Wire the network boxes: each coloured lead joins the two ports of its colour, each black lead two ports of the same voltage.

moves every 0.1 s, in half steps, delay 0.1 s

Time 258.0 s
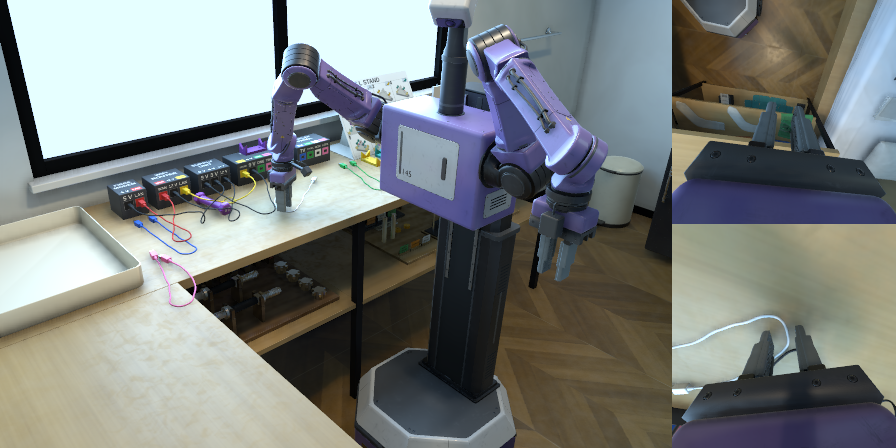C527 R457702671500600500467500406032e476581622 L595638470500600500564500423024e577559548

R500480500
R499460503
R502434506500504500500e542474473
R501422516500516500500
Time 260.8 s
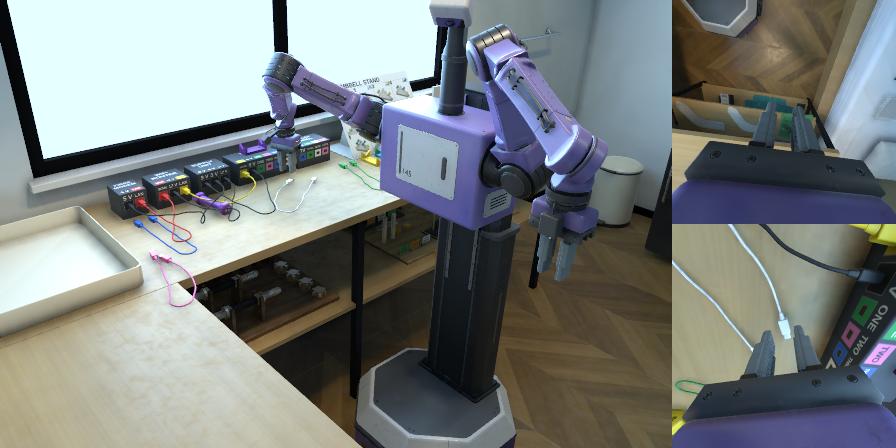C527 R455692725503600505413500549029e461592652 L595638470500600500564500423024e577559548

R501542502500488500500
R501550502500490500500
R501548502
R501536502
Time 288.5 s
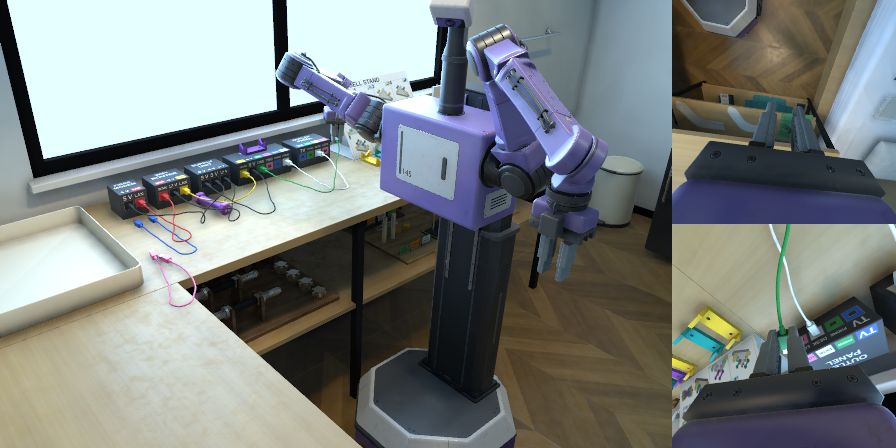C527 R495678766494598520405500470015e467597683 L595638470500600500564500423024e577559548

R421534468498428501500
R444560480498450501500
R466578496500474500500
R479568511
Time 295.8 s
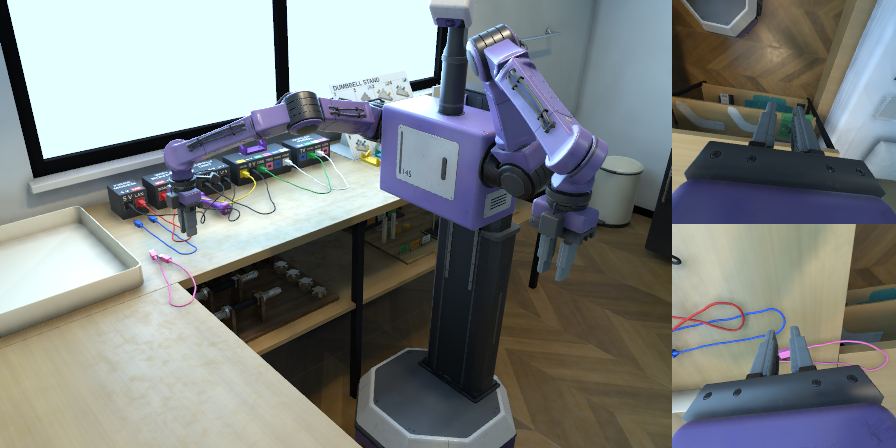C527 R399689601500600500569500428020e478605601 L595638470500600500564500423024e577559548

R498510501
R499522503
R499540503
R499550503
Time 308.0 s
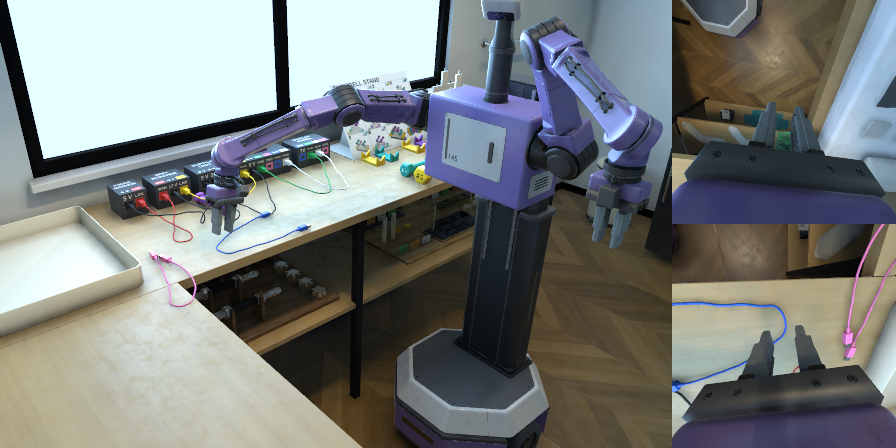C527 R421689608487598485435480427032e505608637 L630638499500600500564500424024e612559577

R536490591507580493497
R536494591508580490500
R538496590508582490500e523478487
R538496590505580489500e517486489
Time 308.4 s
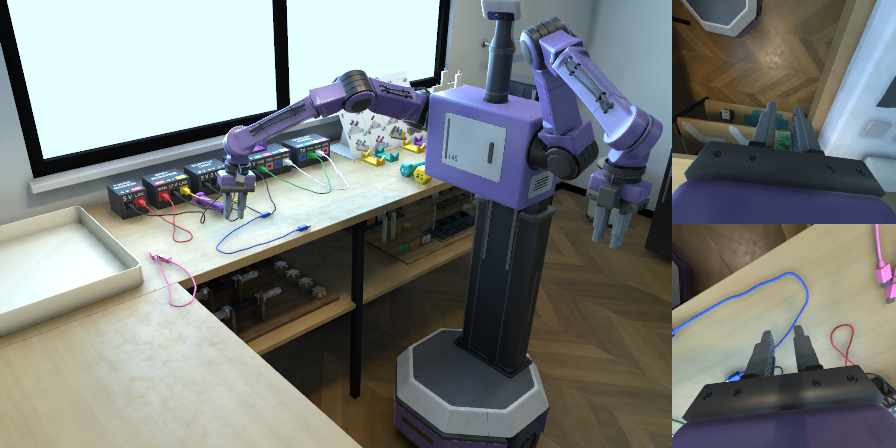C527 R427686623486599496408485463029e511599634 L630638499500600500564500423024e612559577

R539496589503580491500
R539494589502580489500
R539494589502580489500
R538494587500580488500
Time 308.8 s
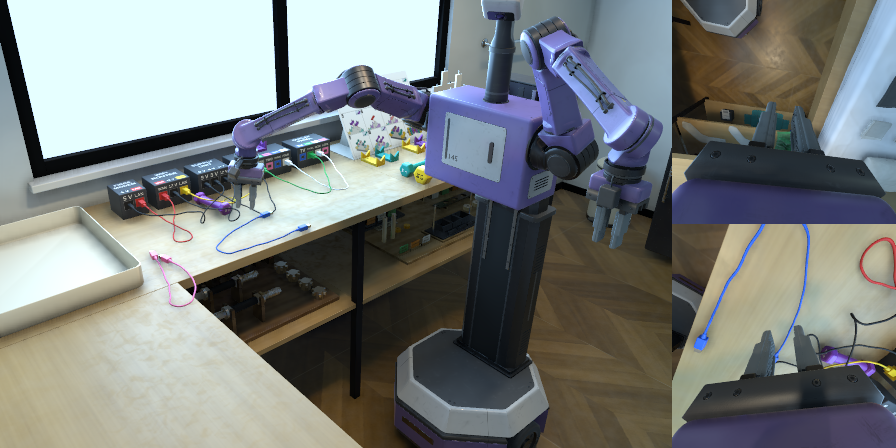C527 R433685639492600503401492511029e514596633 L630638499500600500564500423024e612559577

R537500586498580489500
R537516581498576489500e488498515
R532532567499564491500
R521542543499540496500
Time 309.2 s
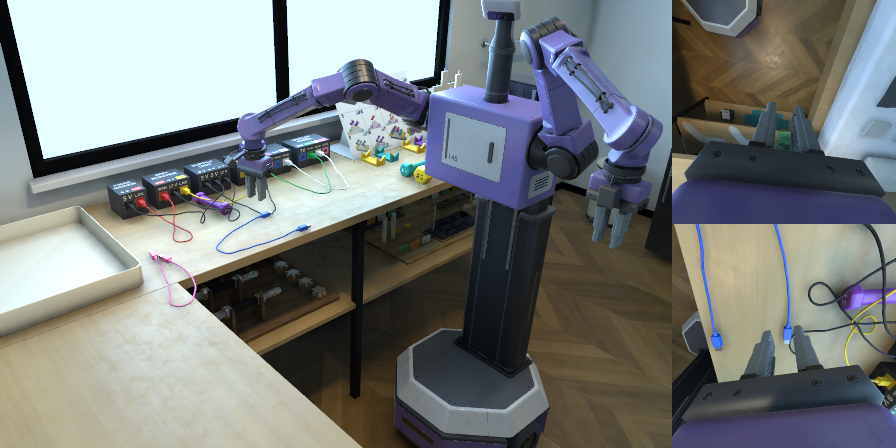C527 R439685654501600504417498556029e513593636 L630638499500600500564500423024e612559577

R509540521501520497500
R503526505
hold
hold
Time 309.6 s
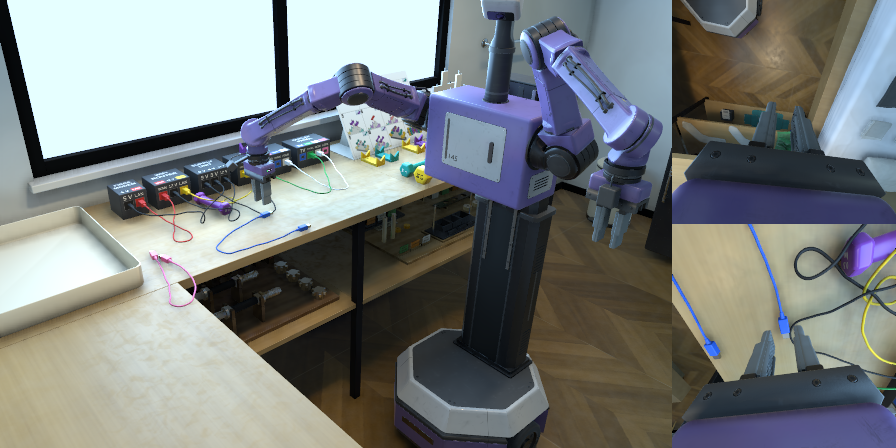C527 R442692660504600504430500571029e510596637 L630638499500600500564500423024e612559577

R500500500
hold
R500504500
R500514500
R501528502
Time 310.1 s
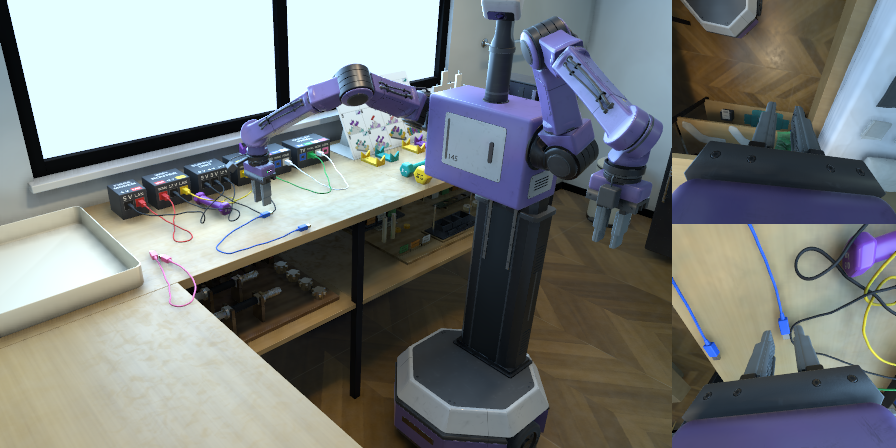C527 R442692660504600504429500571029e510596637 L630638499500600500564500424024e612559577

R501544502
R501552502
R500548500
R500536500
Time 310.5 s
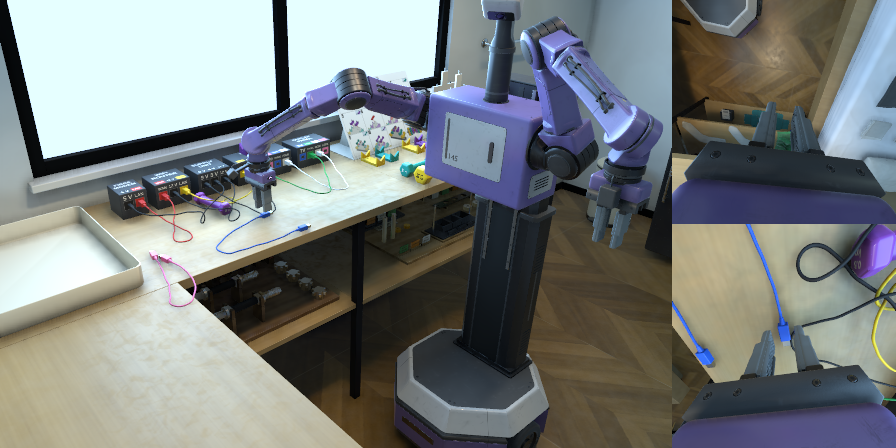C527 R442699660504600504429500571029e508599637 L630638499500600500564500423024e612559577

hold
hold
hold
R500500500500502500471
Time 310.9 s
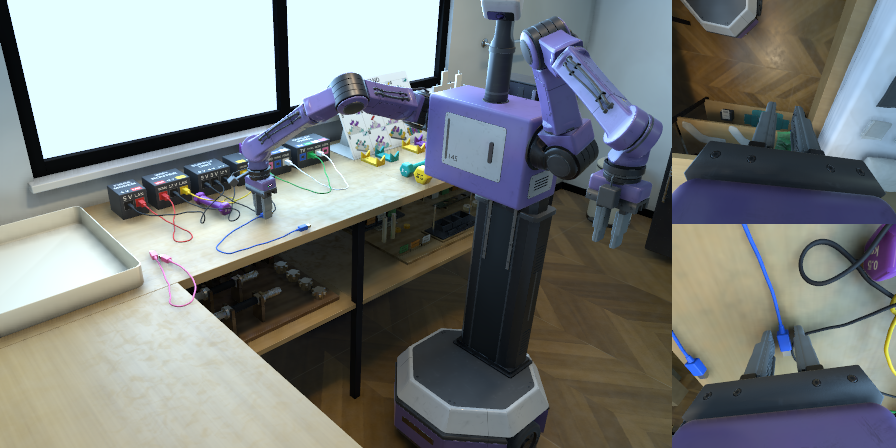C527 R442703660504600504429500571029e507602638 L630638499500600500564500423024e612559577

R500500500
hold
hold
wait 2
R488498489
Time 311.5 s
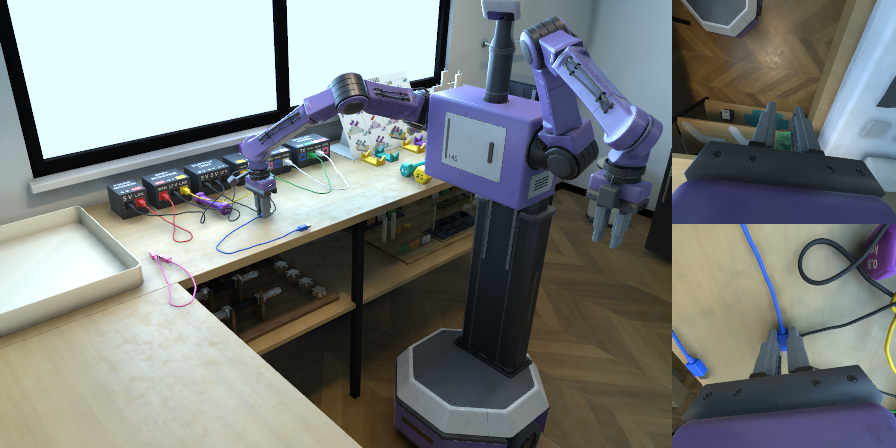C527 R442703660504600504430500571015e507602638 L630638499500600500564500423024e612559577

R477492479
R468476469
R466454467e502498499
R475420476e513474498
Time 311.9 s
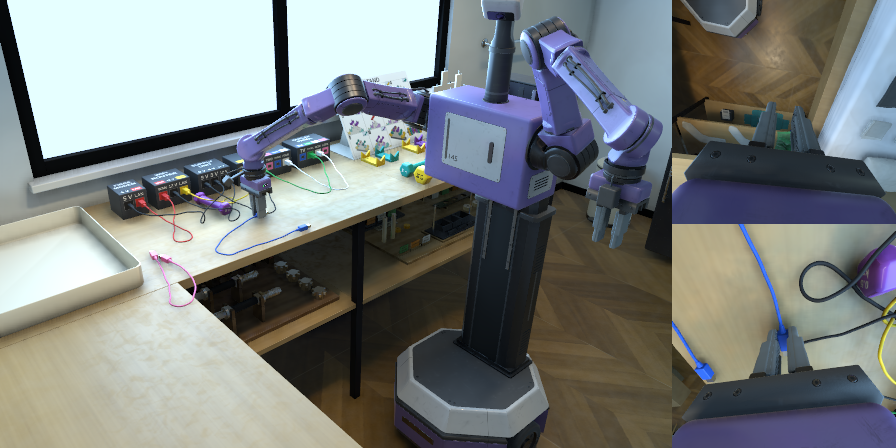C527 R438701656504600504430500571015e506603638 L630638499500600500564500423024e612559577

R488392489498498501500e522452500
R500374507498494501500
R508380526500486500500
R516412561500468500500
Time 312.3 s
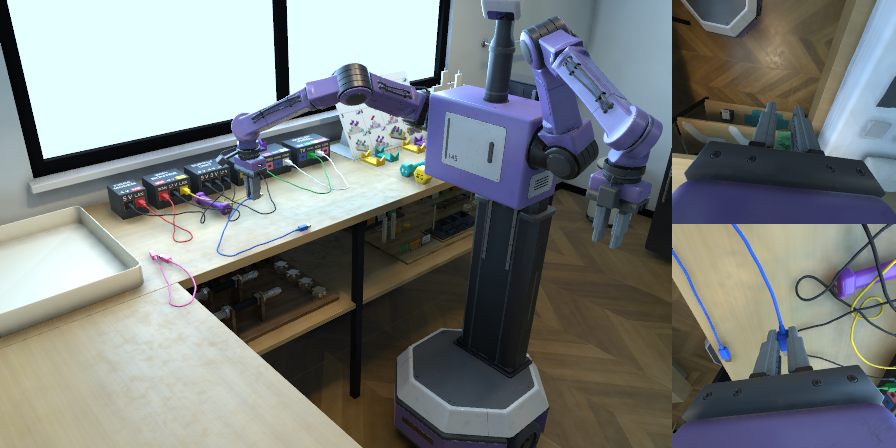C527 R436683654503600503428500570015e509596638 L630638499500600500564500423024e612559577

R524452594502450499500
R530484622502438499500e500464536
R532496629500432500500e496470541
R533500631500432500500
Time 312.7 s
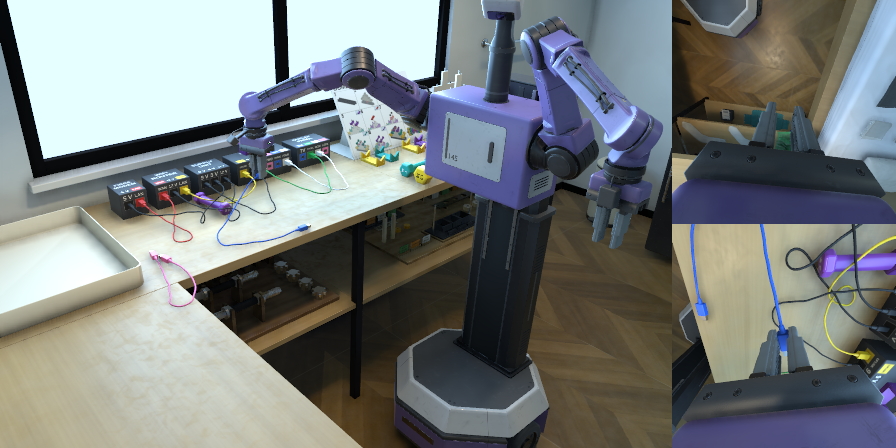C527 R440674671502600505411500546015e512586643 L630638499500600500564500423024e612559577

R534500628500430500500
R534500628502432499500
R531500628502430499500
R531500628502432499500e487478571
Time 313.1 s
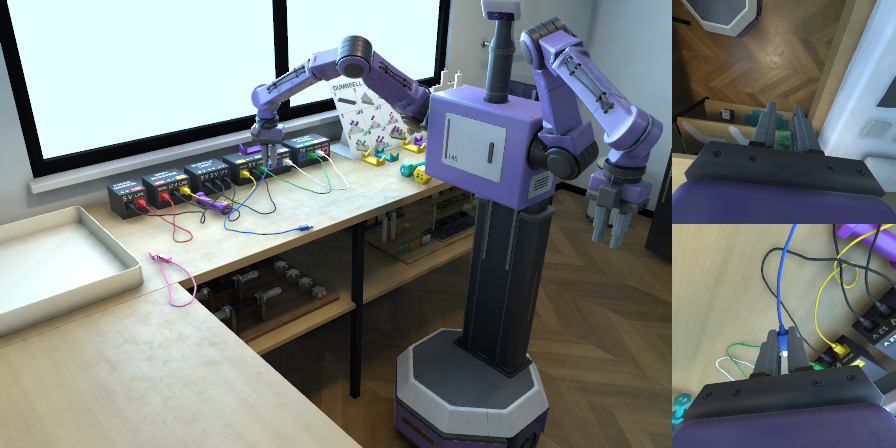C527 R445674694500600505400500506015e510581653 L630638499500600500564500424024e612559577

R531500628500430500500e488480577
R534500628500430500500
R533502627500432500500
R530512622501436502500
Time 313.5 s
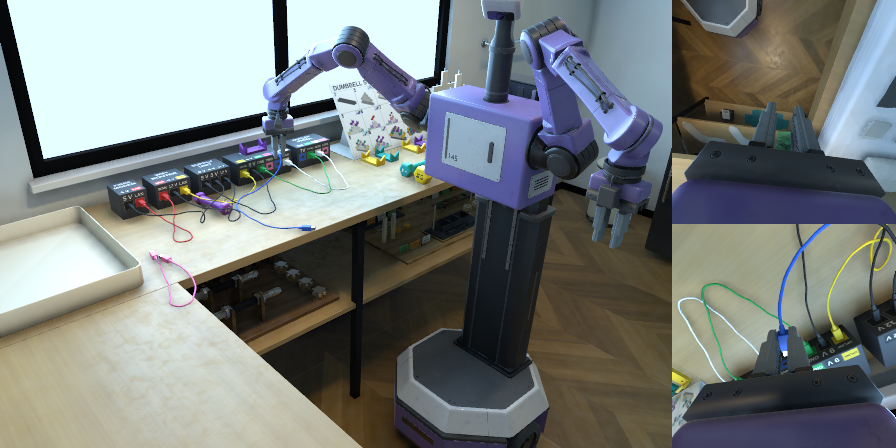C527 R450674717498600504407500464015e508577667 L630638499500600500564500423024e612559577

R525528611503442501500
R515552581503458501500
R505570552502474499500
R498572525
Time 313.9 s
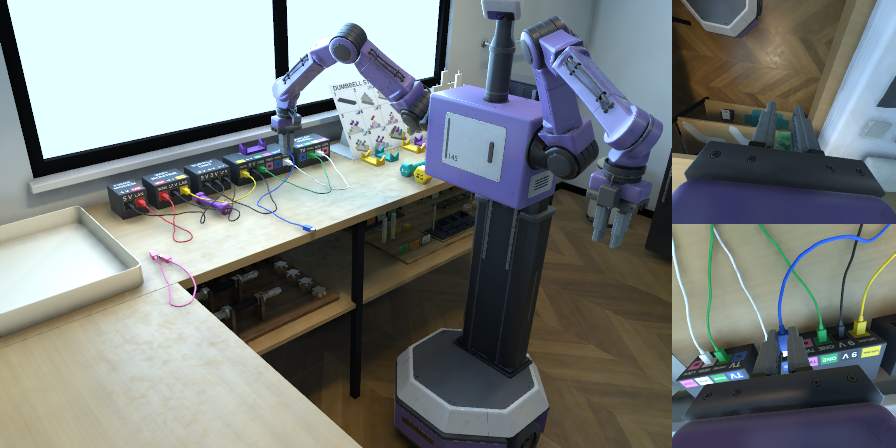C527 R454680735497600504422500437015e506577683 L630638499500600500564500423024e612559577

R495558511
R498534504
hold
hold
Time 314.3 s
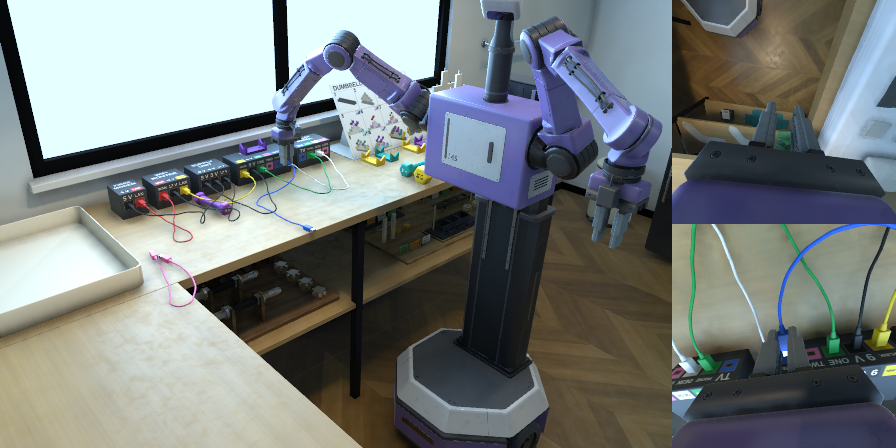C527 R453689737497600504424500434015e502583688 L629638499500600500564500423024e612559577

hold
hold
R493510504
R489518509
R485524514
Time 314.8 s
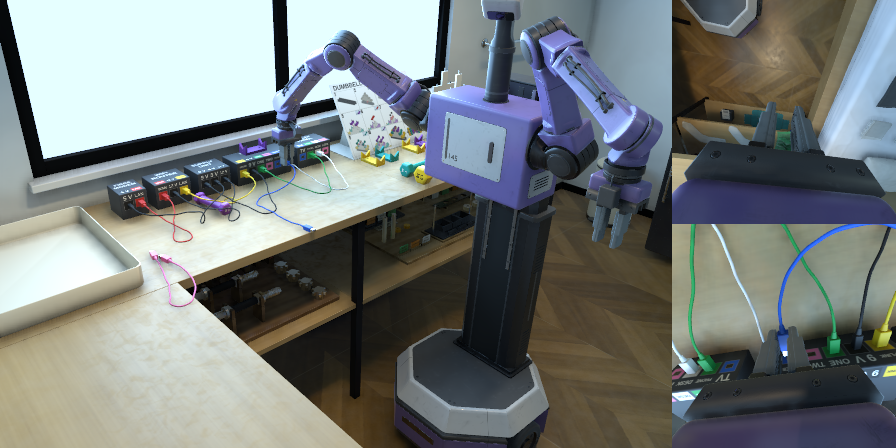C527 R453690737497600504424500435015e502583688 L630638499500600500564500423024e612559577

R482522517501500502500
R483514518
R483506518
R483500521501500502500
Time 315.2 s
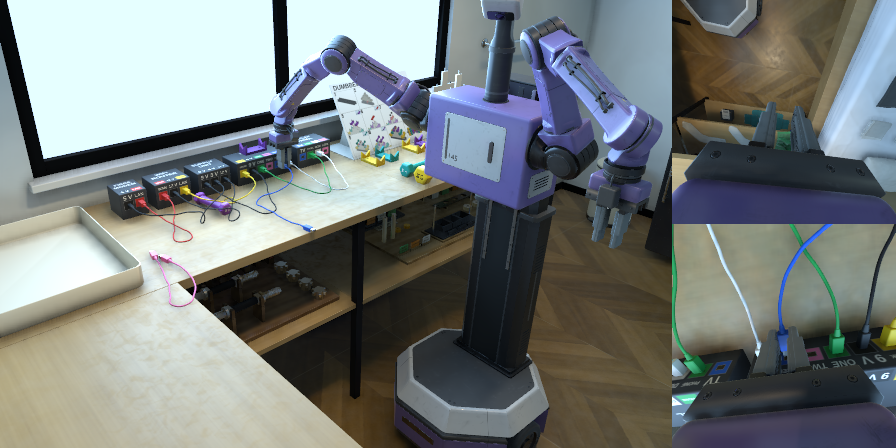C527 R450694740497600504424500435015e499587691 L630638499500600500564500423024e612559577

R481500522502500503500
R479500526
R479500526505500504500
R479500523
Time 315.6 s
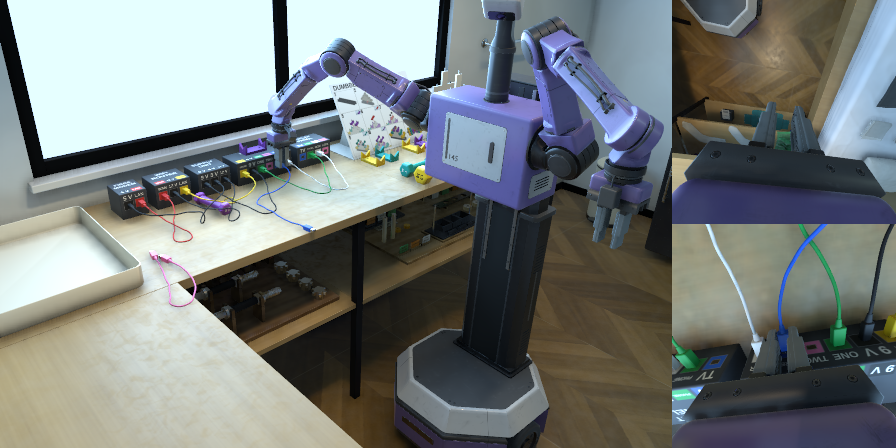C527 R448694742496600504424500434015e498589694 L630639499500600501564500424024e612559577

hold
R488500510502500503500
R492500505
R497500502501500502500e500496488
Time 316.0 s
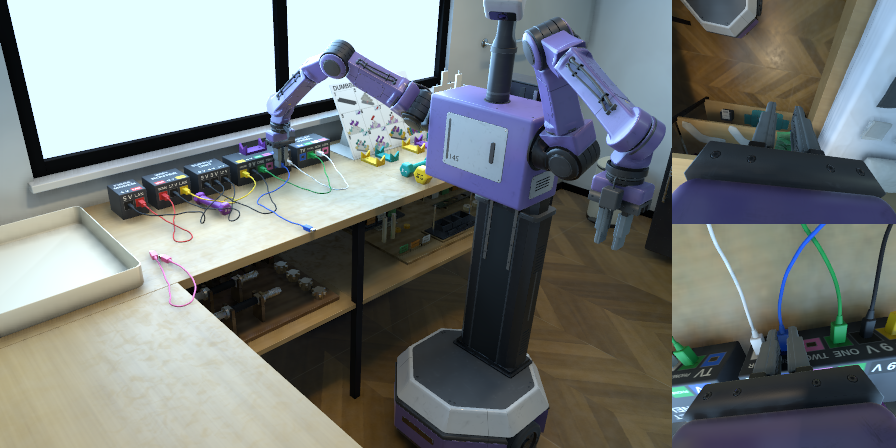C527 R447694743497600504425500434015e498591694 L630639499500600501564501424024e612559577

R501500497
R501498497500500500500
hold
hold
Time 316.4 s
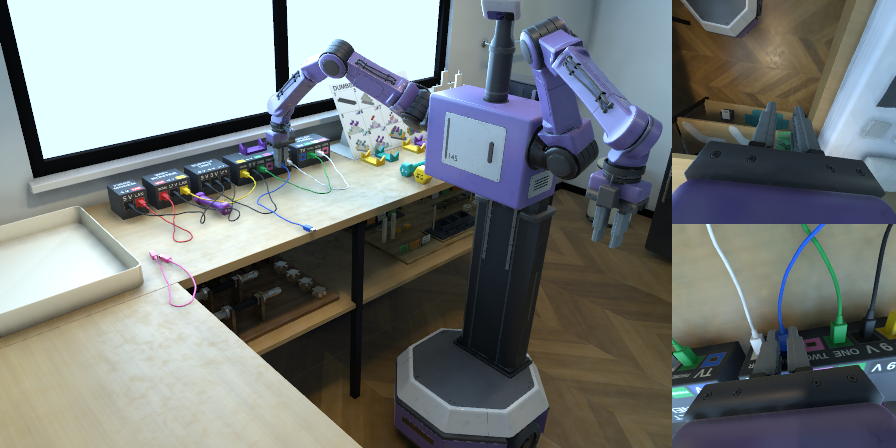C527 R447694743496600504425500434015e498590693 L629638499500600500564500423024e612559577

hold
hold
R502498499500500500510
hold
hold
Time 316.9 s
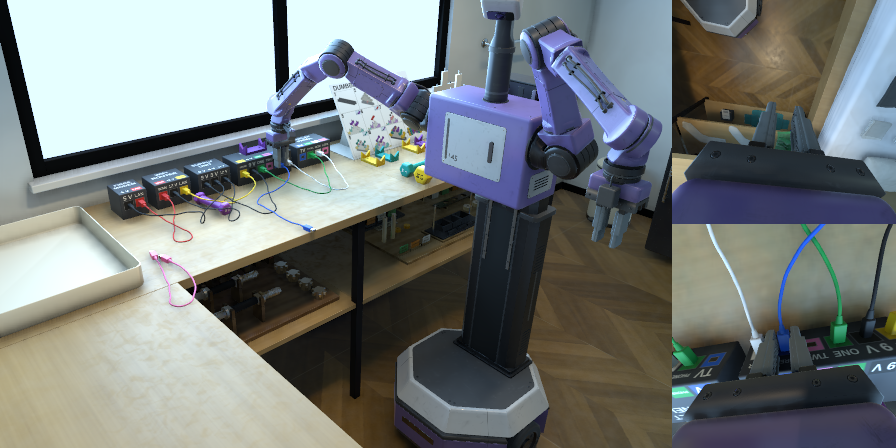C527 R447694743496600504425500434025e498590693 L629638499500600500564500423024e612559577

R502500499
R502498499
R504484495
R509468492500498500505
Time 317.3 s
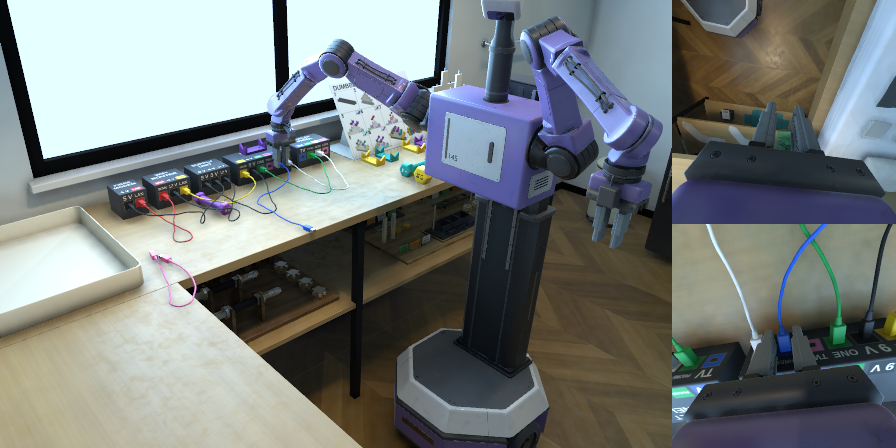C527 R447693743496600504425500434025e498590693 L630638499500600500564500424024e612559577

R521462491500482500500
R530466495500462500500
R532482484500440500500
R527498468500426500500
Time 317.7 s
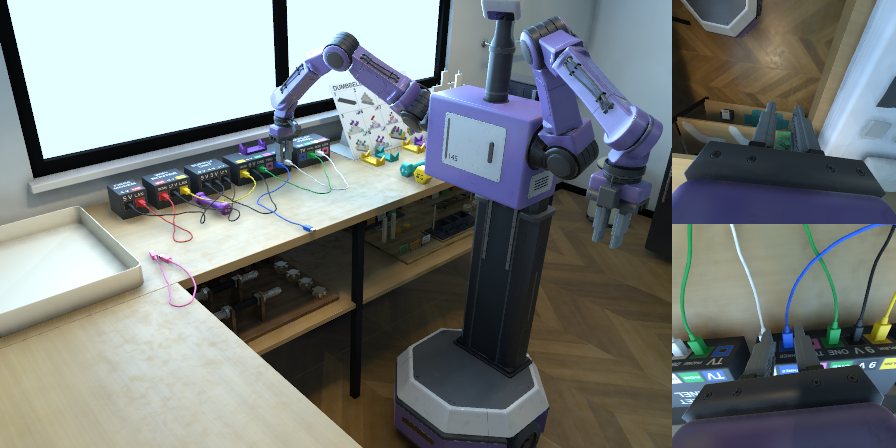C527 R451687741496600504434500425030e501584691 L630638499500600500564500424024e612559577

R521502441499418498500
R517498420499416498500
R514492405500414500500
R515490402500414500500
